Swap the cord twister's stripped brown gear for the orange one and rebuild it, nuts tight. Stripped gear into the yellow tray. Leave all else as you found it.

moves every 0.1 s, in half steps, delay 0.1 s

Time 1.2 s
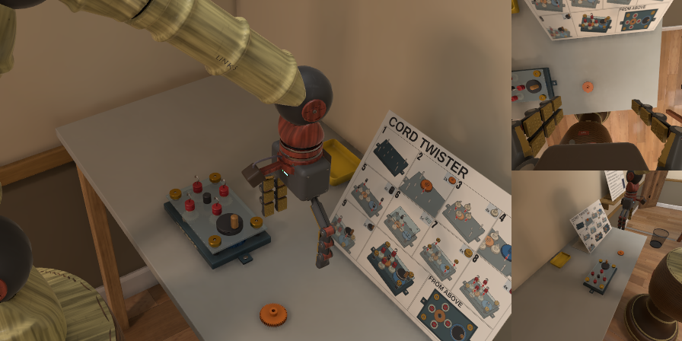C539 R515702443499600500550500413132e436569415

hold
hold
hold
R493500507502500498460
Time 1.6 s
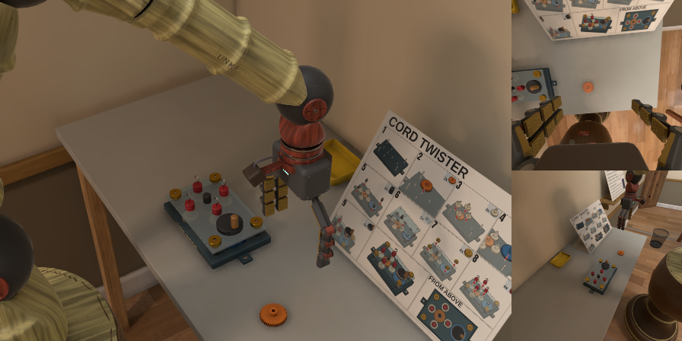C539 R515702443499600499550500413132e436569415

R489506520502500498460
R477512538500498498460
R465516555500498500500
R456522573502498500460
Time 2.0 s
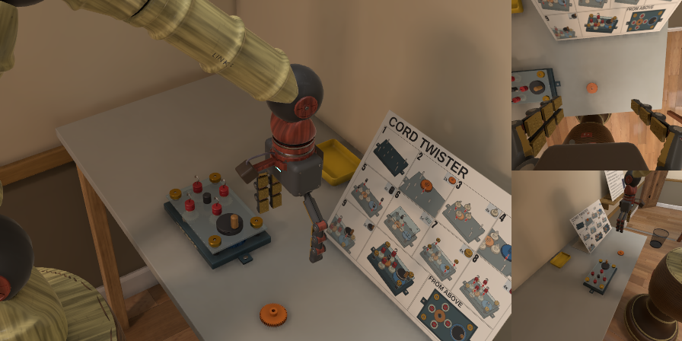C539 R511704449500600499551499414128e435569416

R451528586502498500460
R448530590502498500460
R446530590502496502460
R446530590502496502460
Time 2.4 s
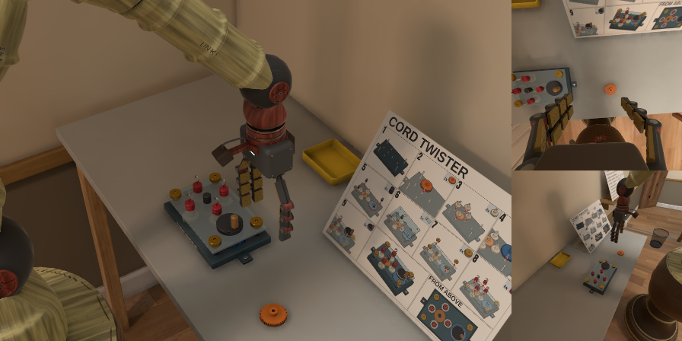C539 R501710467501600499552499414095e435571423

R448532590502496502460
R449530586502498502460
R453530579504498501460
R464528562504498499467
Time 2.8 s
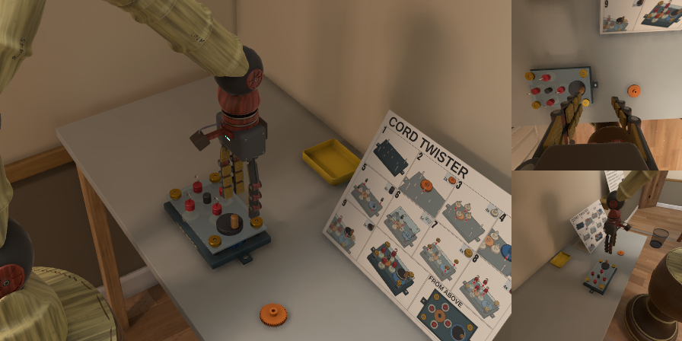C539 R490718486500600499553499415058e436574434

R475528540
R488526518
R496526503
R500522498
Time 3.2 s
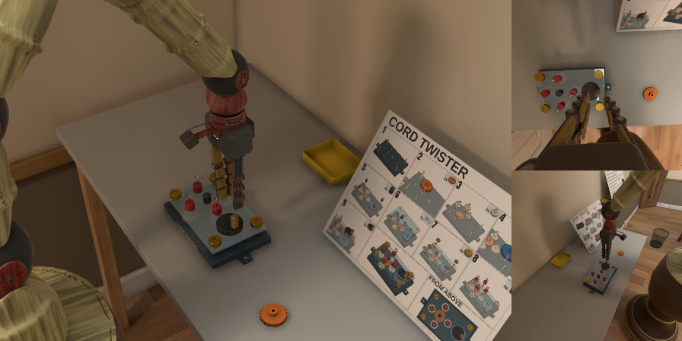C539 R486724494501600499554499416030e437577441

R500518498
R500512498
R500510498
R500508498
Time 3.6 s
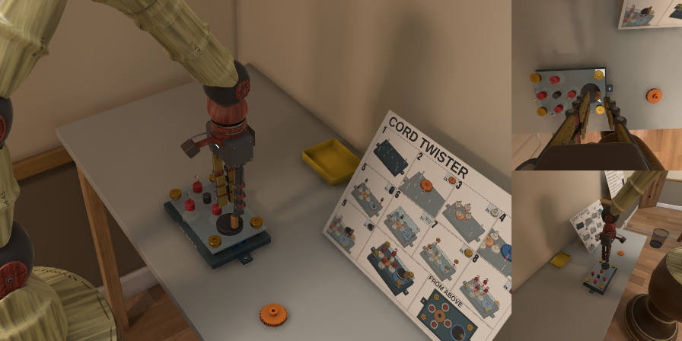C539 R486729494500600500554500416030e439579443

R499504496
R499500496
hold
hold
hold
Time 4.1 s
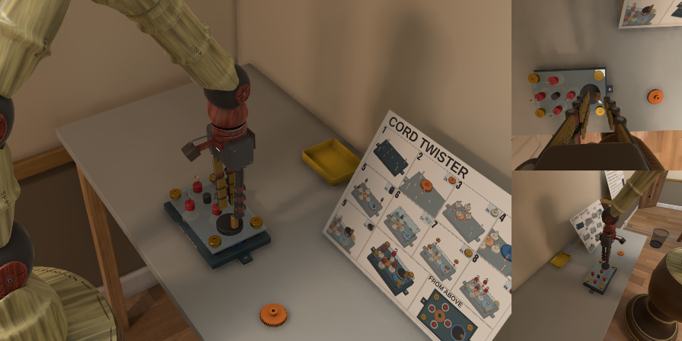C539 R486730494500600500554500416030e440580444

hold
R497496496
R497494496
hold
R499496496
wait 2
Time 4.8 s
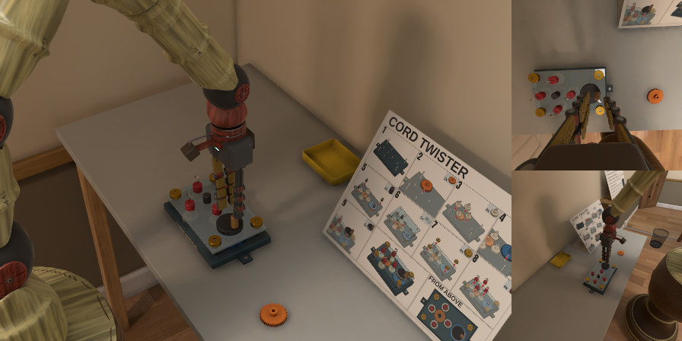C539 R486730494500600500554500416030e440580443

R502506498
R504516497
R501530496
R500538498
